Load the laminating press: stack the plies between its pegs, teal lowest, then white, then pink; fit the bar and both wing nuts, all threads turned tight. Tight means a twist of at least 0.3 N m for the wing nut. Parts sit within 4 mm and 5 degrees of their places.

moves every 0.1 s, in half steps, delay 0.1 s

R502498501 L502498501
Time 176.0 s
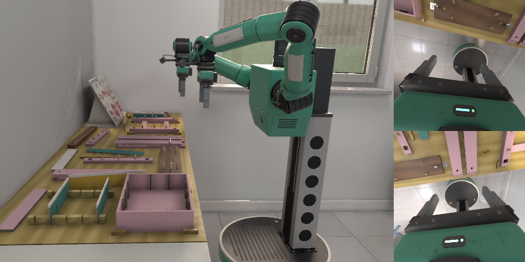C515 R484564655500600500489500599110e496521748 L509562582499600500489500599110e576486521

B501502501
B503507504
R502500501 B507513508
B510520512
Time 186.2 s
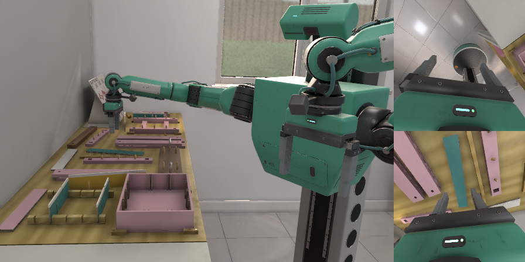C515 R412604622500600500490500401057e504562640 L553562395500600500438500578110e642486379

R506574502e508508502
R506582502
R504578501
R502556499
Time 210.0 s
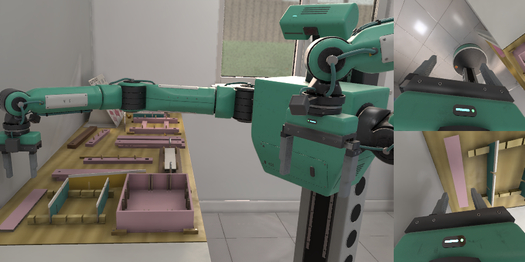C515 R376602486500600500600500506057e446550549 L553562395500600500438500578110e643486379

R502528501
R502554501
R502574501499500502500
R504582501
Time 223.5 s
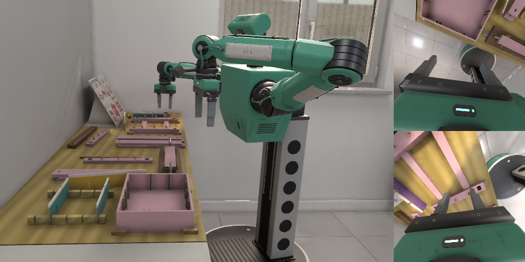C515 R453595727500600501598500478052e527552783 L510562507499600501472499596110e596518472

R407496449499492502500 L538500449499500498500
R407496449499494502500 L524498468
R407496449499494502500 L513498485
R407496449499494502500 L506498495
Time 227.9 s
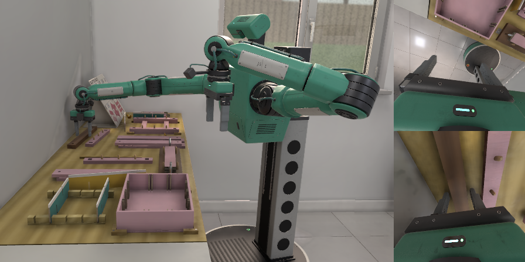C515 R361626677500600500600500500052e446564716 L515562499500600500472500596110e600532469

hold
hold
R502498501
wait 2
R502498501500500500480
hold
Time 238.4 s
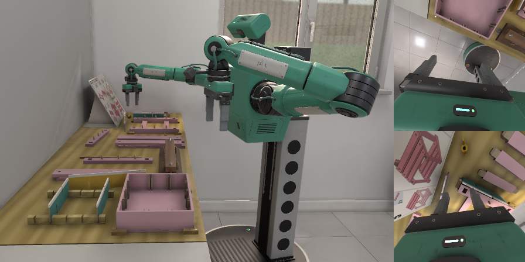C515 R403603781501600500574500568052e495553773 L515562499500600500472500596110e600531469

R464502587501492502500
R475508563502494501500
R484510539502496501500
R494506515
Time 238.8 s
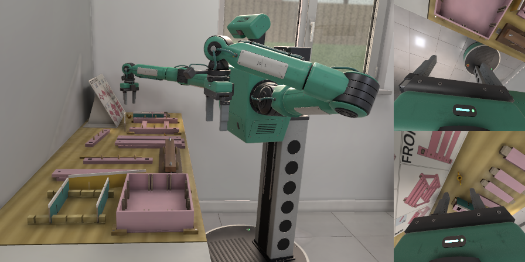C515 R397605798501600500570500572052e484554766 L515562499500600500472500596110e600531469

R499500502
hold
hold
hold
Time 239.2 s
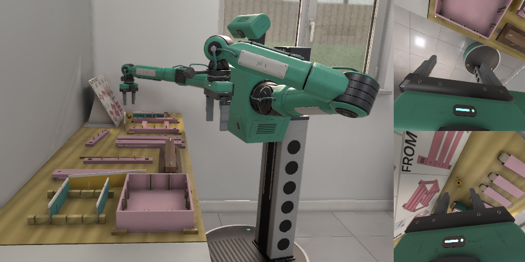C515 R396605799501600500569499572052e483554766 L515562499500600500472500596110e600531469

hold
R501496498
R501496496
hold
hold
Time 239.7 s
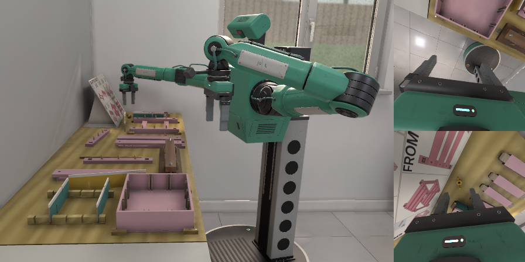C515 R396605798501600500570499572052e483554766 L515562499500600500472500596110e600531469

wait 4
R502508499500500500481
R502522499
R502544499
R501564498501498502500
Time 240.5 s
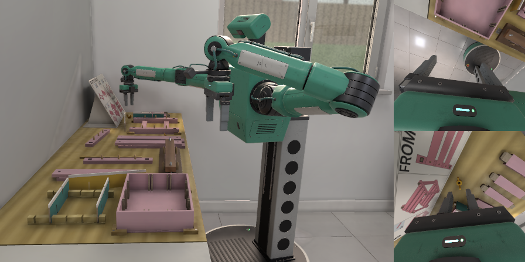C515 R396609798501600500570499572033e483555766 L515562499500600500472500596110e600531469

R500572500
R502564501
R502546499
R502528499
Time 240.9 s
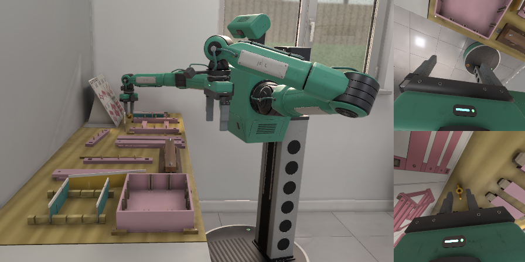C515 R396624798500600501569499572033e483560766 L515562499500600500472500596110e600531469

R502510499
R502502499
hold
hold
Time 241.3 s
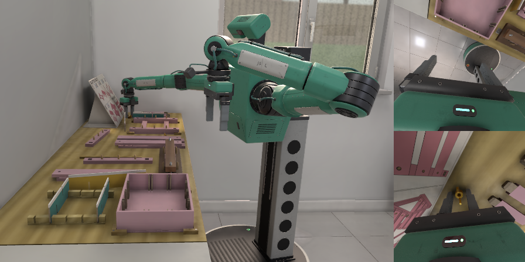C515 R396627798500600501569499572033e483560766 L515562499500600500472500596110e600531469

hold
R501496498500500500480
hold
hold
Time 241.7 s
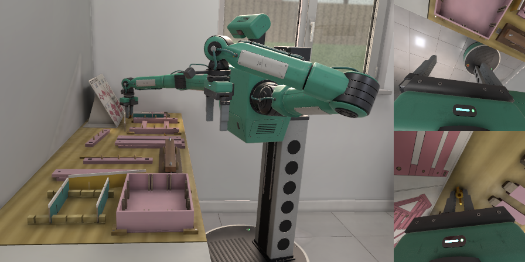C515 R396627798500600501569499573018e483560765 L515562499500600500472500596110e600531469

hold
R502486499
R502464499
R504436499
R506410495
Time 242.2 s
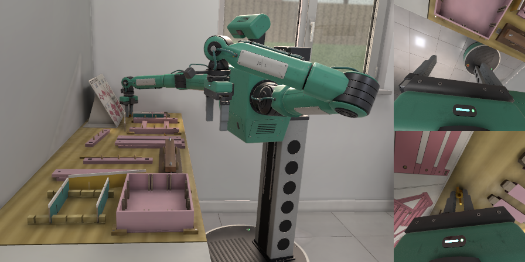C515 R396622798500600501569499573018e484558766 L515562499500600500472500596110e600531469

R512404474
R522420440
R530444413
R536470400
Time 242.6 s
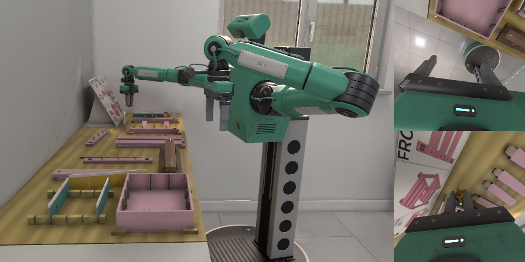C515 R399604789500600501569499572018e492554772 L515562499500600500472500596110e600531469

R538488392
R539496391
R539498391
R539496389
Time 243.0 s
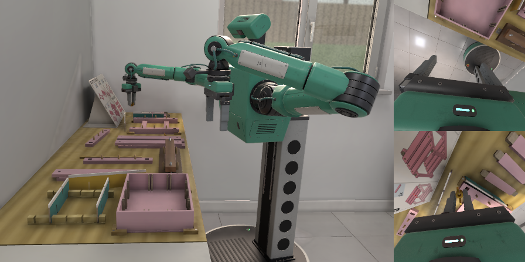C515 R405602770499600502569499572018e499553775 L515562499500600500472500596110e600531469

R537496390
R537498390
R539498389
R539496391
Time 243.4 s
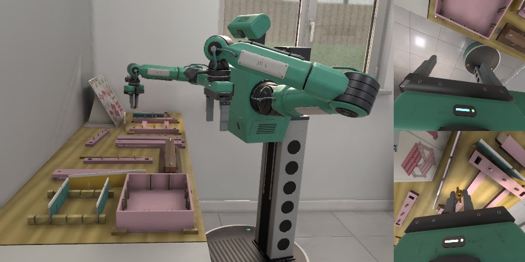C515 R414601743499600501569500572018e502553776 L515562499500600500472500596110e600531469

R537496390
R537498390e472498490
R539498391e467498486
R539496391e460502482
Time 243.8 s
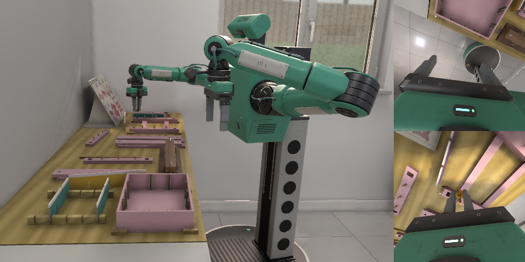C515 R422600720499600501569500572018e497553774 L515562499500600500472500596110e600531469

R538496392e454504478
R536496394e448502472
R536496394e443502466
R538496392
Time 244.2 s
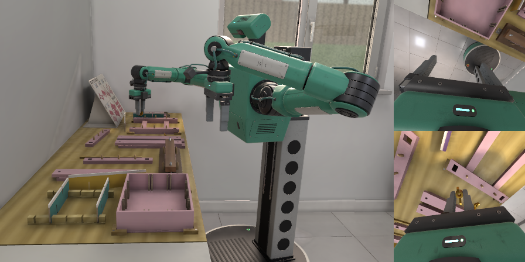C515 R430600696499600501569500572018e487554768 L515562499500600500472500596110e600531469

R538496392
R538496394
R536496394
R536496394e428500433
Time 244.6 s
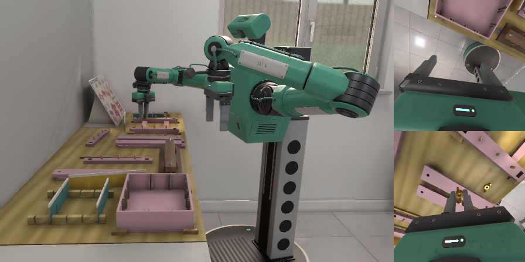C515 R437599675499600501569500572018e476555760 L515562499500600500472500596110e600531469

R538496394e430496427
R538494394
R536496394
R536496394
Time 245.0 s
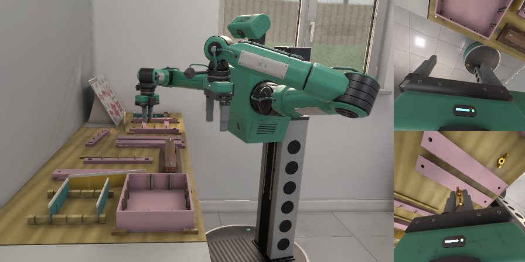C515 R445599652500600501569500572018e460555743 L515562499500600500472500596110e600531469

R536496394
R536494394498500499500
R537494396e458492389
R537496396
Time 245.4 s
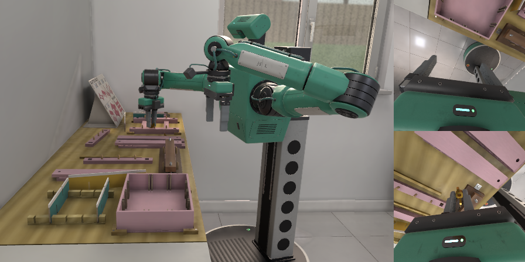C515 R454598625500600501569500572018e445554715 L515562499500600500472500596110e600531469

R538496394
R538496394
R535496396
R535496396
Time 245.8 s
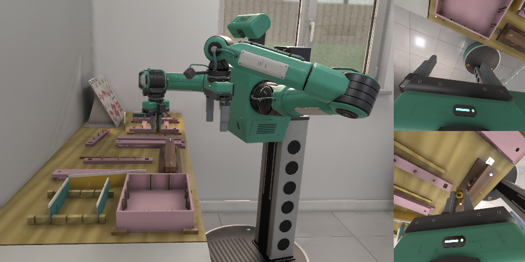C515 R462597602500600501569500572018e440553689 L515562498500600500472500596110e600531469

R537494396
R538494394
R537496396
R538496394
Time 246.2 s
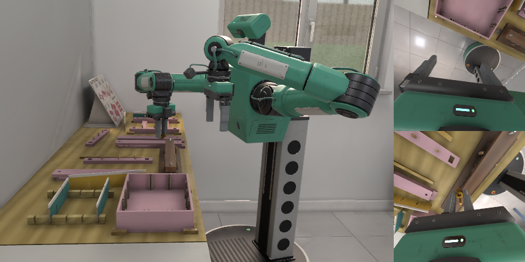C515 R470597578500600500569500572018e442552664 L515562499500600500472500596110e600531469

R535494398
R534496400
R530496413
R524496434
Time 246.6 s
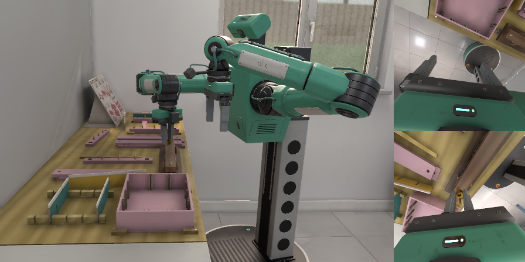C515 R477596558500600501569500572018e447551647 L515562499500600500472500596110e600531469

R513496462
R506498487
R500498500
hold
